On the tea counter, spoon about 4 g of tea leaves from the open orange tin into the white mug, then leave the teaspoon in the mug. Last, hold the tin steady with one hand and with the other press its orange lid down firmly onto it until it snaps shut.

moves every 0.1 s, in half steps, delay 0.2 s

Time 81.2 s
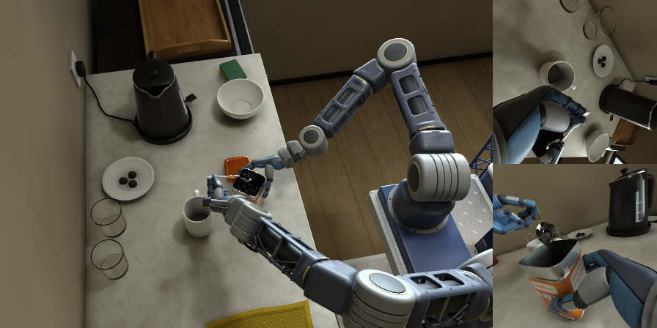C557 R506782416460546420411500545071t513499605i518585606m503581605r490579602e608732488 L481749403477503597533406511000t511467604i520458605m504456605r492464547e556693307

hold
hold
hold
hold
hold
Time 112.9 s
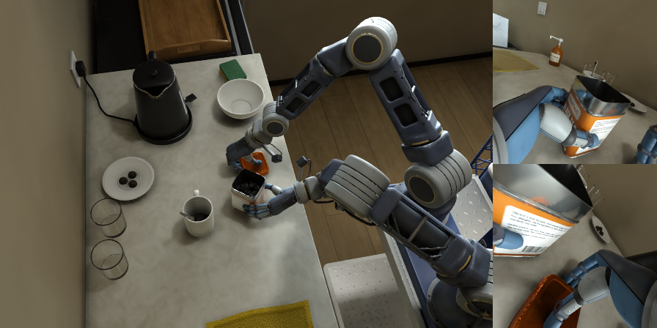C557 R497791439501600500402501482048t512477595i517536603m504538604r489539602e573681451 L508781410417535544547500588068t513500604i518419605m503419605r490420602e557700369

R503476499t503496499i501561493m500558494r499554494
R509478504499498502500t500495497r500539491
R515482506500496500500r504518493
R523488511500494500500t498498499i499507496m500507496r503509495
R529494514500492500500t500499500
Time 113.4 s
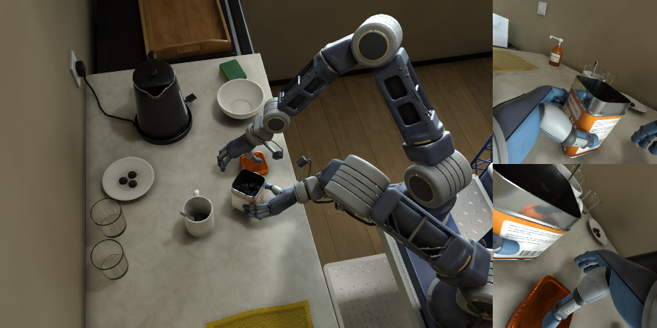C557 R497786439500600500402500481081t514478597i519594601m503594602r487593600e576678451 L508781410417535544547500588068t513500604i518419605m503419605r490420602e557700369

R534496518500490500500t499500500
R532496517500490500500t499501500r500502499
R529498514500492500500t500501500
R523498511500494500500
R517496507
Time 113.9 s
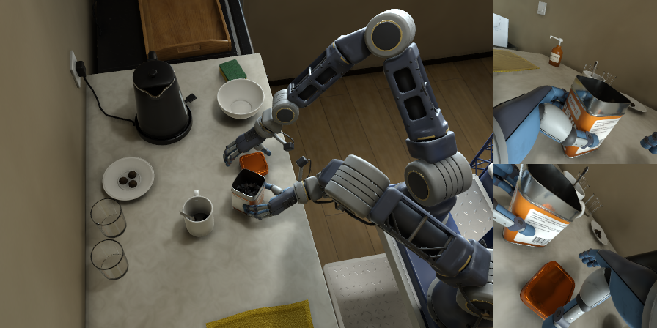C557 R504785443501600500403501474081t512477596i518601597m503601598r489601595e585679458 L508781410417535544547500589068t513500604i518419605m503419605r490420602e557700369

R511498504499496502500
hold
hold
hold
Lt501477499m501507500r499503500
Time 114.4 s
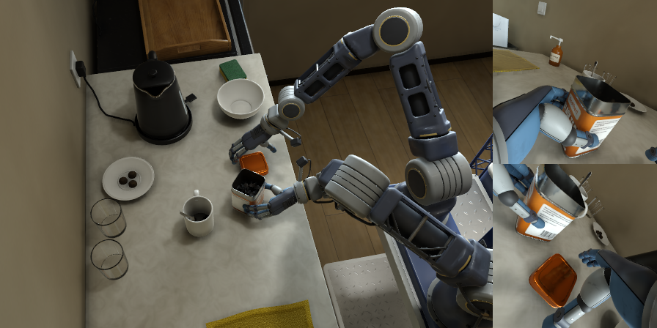C557 R508785445500600500405500470081t513478597i518601597m503601598r489602595e590681462 L508781410417535544547500588068t513500604i518419605m503419605r490420602e557700369

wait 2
R504506495
R504516491
R503520486
R503520486
R504516491
R502510494
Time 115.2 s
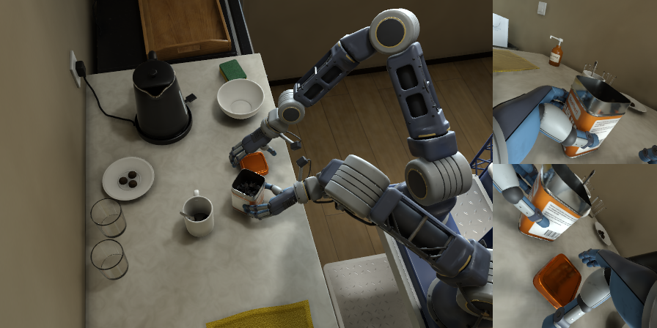C557 R508788443500600500405500470081t513478597i518601597m503601598r489602595e587682462 L508781410417535544547500588068t513500604i518419605m504419605r489420602e557700369

R503504497500502500500
hold
hold
hold
Rt500504503i500496503m500496503r500494504
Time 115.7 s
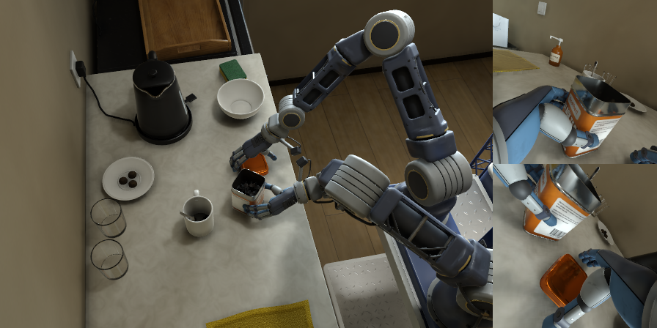C557 R508791442500600500404500471081t513478597i518601597m503601598r489602595e585682461 L508781410417535544547500588068t513500604i518419605m504419605r489420602e557700369

Rt500505503
Ri500495503m500496503r500494504 Lm500507500r500504500
Rt500503501i500494503m500495503r500494503
Ri500495503m500495503r500494503
Rt500501501i500496503m500495503r500494503
Rt500496498i500496503m500495503r500495502
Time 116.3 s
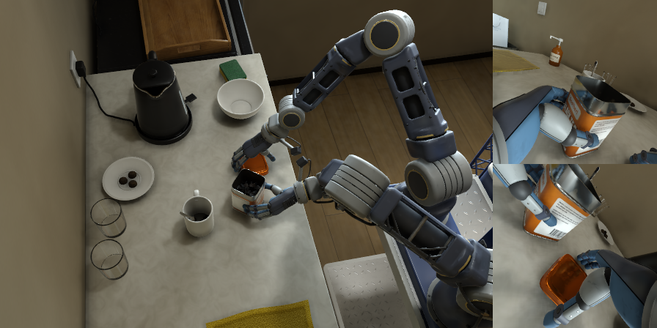C557 R508791442500600500404500471081t513482599i518596600m503597601r489595600e585682461 L508781410417535544547500588068t513500604i518419605m504419605r489420602e557700369

Ri500494503m500495502r500495501
Ri500493502m500495501r500495500
Rm500495501r500496500
Ri500495501m500495500r500496500
Ri500503499m500495500r500495500
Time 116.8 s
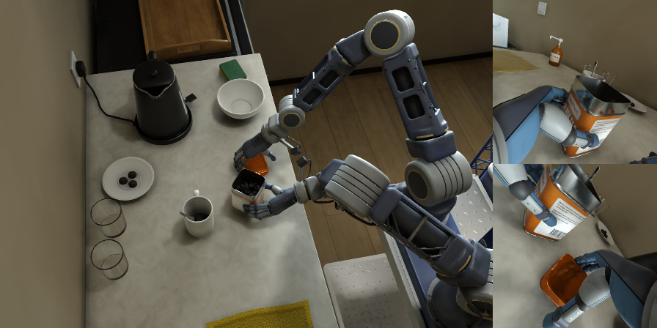C557 R508791442500600500404500471081t513480598i518588605m503589605r490587602e585682461 L508781410417535544547500588068t513500604i518419605m504419605r489420602e557700369

Rm500496500
Rt500499499m500495500r500496500
Rt500497497m500495500r500495500
Rt500495497m500495500
Rt500495497m500495500r500495500
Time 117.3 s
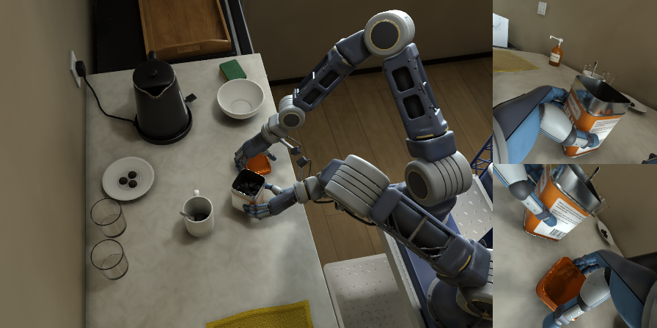C557 R508791442500600500404500471081t513479597i517585606m504582605r490581602e585682461 L508781410417535544547500588068t513500604i518419605m504419605r489420602e557700369

Rt500496497m500495500r500495500
Rm500495500r500495500 Lr501505501
Rm500495500r500495500
Rm500495500r500495500
Rm500495500r500495500 Lr500503500
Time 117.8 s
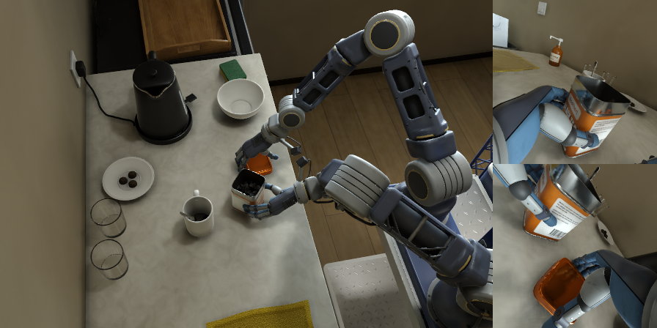C557 R508791442500600500404500471081t513473593i517586605m504575605r490573602e585682461 L508781410417535544547500588068t513500604i518419605m504419605r489420602e557700369

Rm500495500r500495500
Rm500495500r500495500
Rm500495500r500495500
Rm500495500r500495500
Rm500495500r500495500
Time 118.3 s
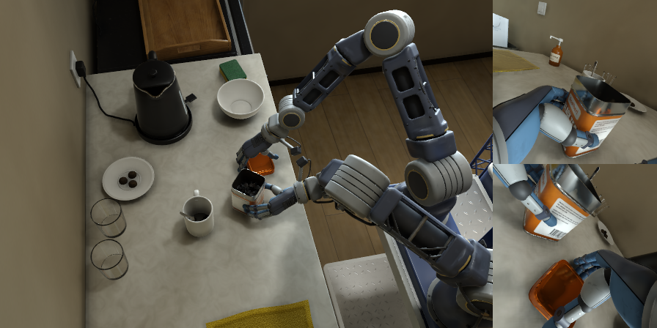C557 R508791442500600500404500471081t513472592i517586605m504567605r490566602e585682461 L508781410417535544547500588068t513500604i518419605m504419605r489420602e557700369

Rm500495500r500495500
Ri500501500m500495500r500495500
Rm500495500r500495500
Rm500495500r500495500
Rm500495500r500495500
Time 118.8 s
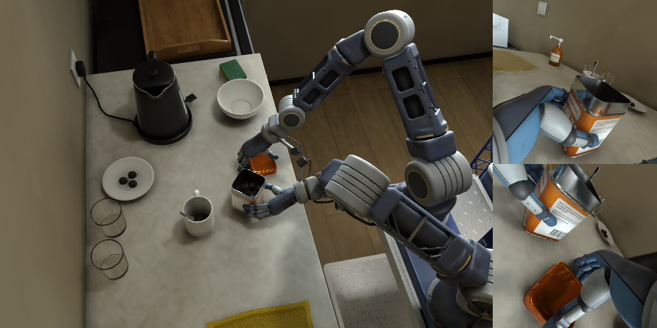C557 R508791442500600500404500471081t513472592i517586605m504560605r490559602e585682461 L508781410417535544547500588068t513500604i518419605m504419605r489420602e557700369

Rm500494500r500494500
Rm500494500r500494500
Rm500494500r500494500
Rm500494500r500494500
Rm500494500r500494500
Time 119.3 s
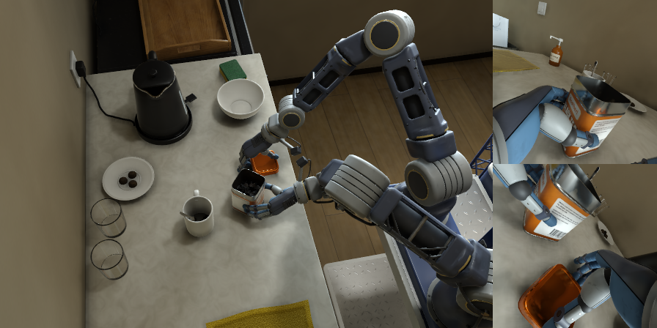C557 R508791442500600500404500471081t513472592i517587605m504553606r490551603e585682461 L508781410417535544547500588068t513500604i518419605m504419605r489420602e557700369

Rm500494499r500494499
Rm500493499
Rt500505503i500495501m500498498r500517500
Rt500511507i500491503m500497498r500518500
Rt500516508i500488502m500497497
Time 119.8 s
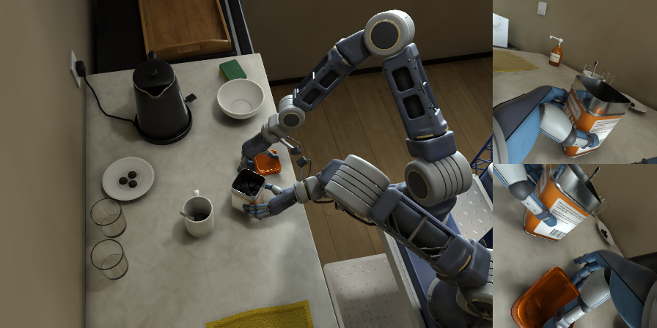C557 R508791442500600500404500471081t513472592i517587605m504545606r490543602e585682461 L508781410417535544547500588068t513500604i518419605m504419605r489420602e557700369

Rt500514508i500491502
Rt500513507
hold
Rt500512506
Rt500513506i500499500m500495498r500499500
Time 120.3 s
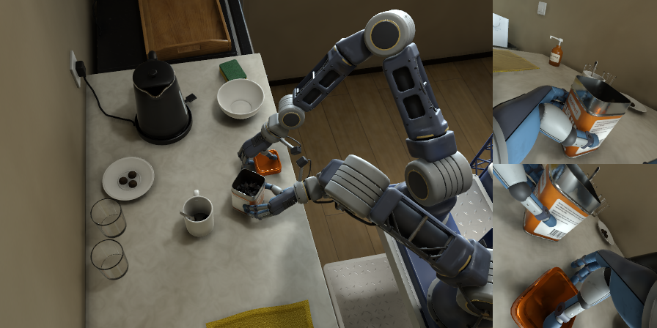C557 R509791442501600500404501471070t513477596i517575608m503545605r490561602e585682461 L508781410417535544547500588068t513500604i518419605m504419605r489420602e557700369

R498498499i500501500m500499500r500502501
R499494497t500508504i500509498m500518503r500514501
R502488501t500504502i500517495m500539500r500523500
R500480504i500515495m499541498r500524499
R503478510t499500500i500514495m501529497
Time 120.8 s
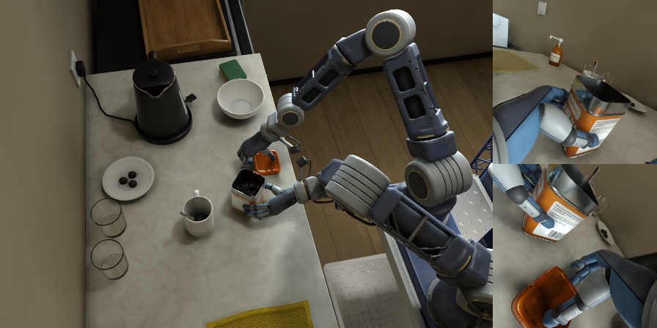C557 R508789442502600500404502471066t514484601i517576608m503549606r490564603e585681460 L507781410417535544547500588068t513500604i518419605m504419605r489420602e557700369

R508482512501502503500m501516496r500514497
R517490511502504501500m501508498 Lm499507500r501504501
R524494510500506500500i501505497r500506498
R529496509500508500500m500502499
R529498507500510500500
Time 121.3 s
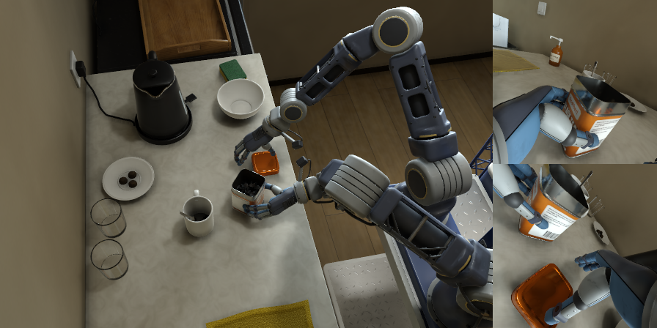C557 R510786444500600501404501472081t513486601i517589604m503592604r489592601e589679460 L508781410417535544547500588068t513500604i518419605m503419605r489420602e557700369

R530498505500508500500i500504498 Lr500503500
R524498505500506500500
R518498503500504500500
R512498503
R508498501500502500500
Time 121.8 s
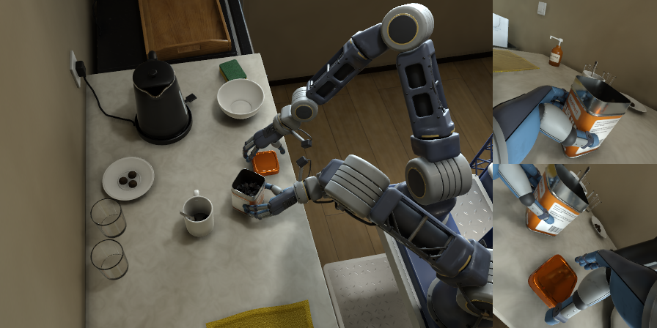C557 R516785447501600500402501479081t513486601i518590604m503594603r489594600e593676459 L508781410417535544547500588068t513500604i518419605m503419605r490420602e557700369

hold
hold
hold
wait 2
R500504489500504500500
R497510481500506500500
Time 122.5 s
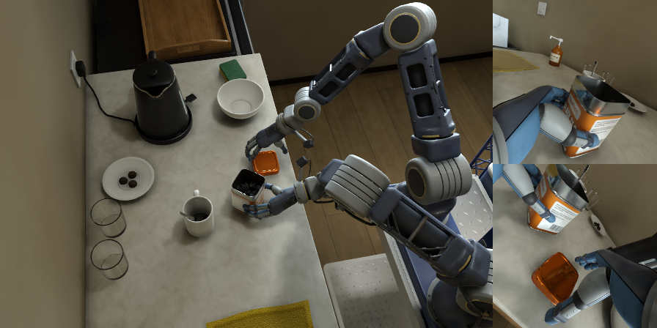C557 R518785447501600500402501480081t513486601i517590604m503594603r489594600e594676458 L508781410417535544547500588068t513500604i518419605m503419605r490420602e557700369

R498514484500506500500
R500516489
R502518494
R501516496 Lt500477499m501507500
R503510499
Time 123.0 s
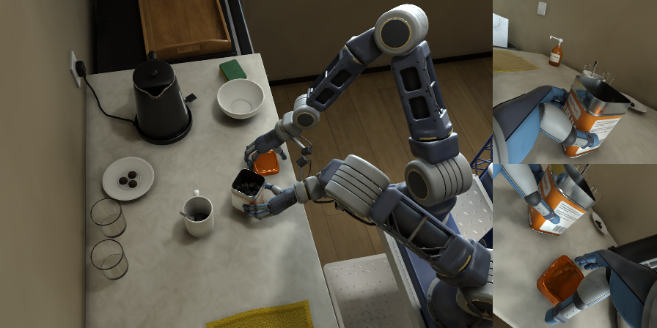C557 R517789444501600500401501484081t513486601i517590604m503594603r489594600e588675455 L508781410417535544547500588068t513500604i518419605m503419605r490420602e557700369

hold
hold
hold
Rt500511503i500494502m500488502r500488502
hold
hold
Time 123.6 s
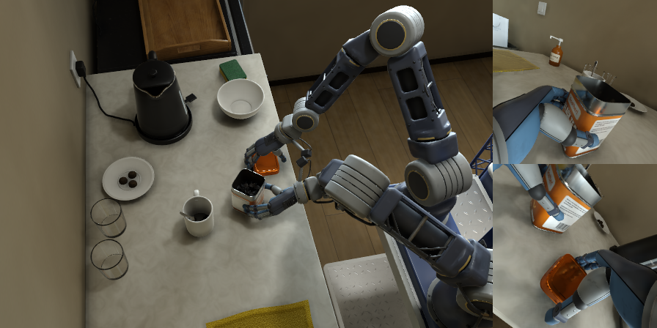C557 R517791444501600500401501484081t513486601i517590604m503594603r489594600e587676456 L508781410417535544547500589068t513500604i518419605m503419605r490420602e557700369

Rt500501501i500498501m500504500r500498501
Rt500506502i500495501m500505500
Rt500508502m500504500
Rt500511503i500494501m500499501r500499500
Rt501515503i500491501m500494501r500495500
